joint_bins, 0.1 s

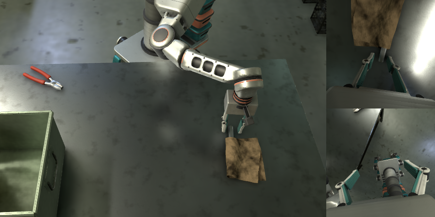R joints 116 3 -87 92 -103 115 -128, 415 57 278, 0 0 -100, 0 -100 0, 144. L joints 69 14 81 90 66 130 77, 348 739 23, 0 0 -100, 68 -73 0, 44. Torso joints 285. Camera 1023 1064 1083, -42 -42 -81, -73 68 2

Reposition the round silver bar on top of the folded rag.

128 128 128 128 128 128 128 255 128 128 128 128 128 128 128 79 128
